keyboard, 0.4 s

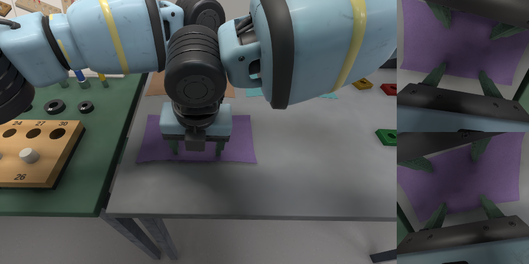R -3 332 233, 0 99 14, 100 0 -4, 77. L -2 332 322, -1 99 -13, -100 0 5, 78. Base. Head 0 50. Camera 347, 0 77 64, 100 0 0

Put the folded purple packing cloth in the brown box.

R> x12 L> x12
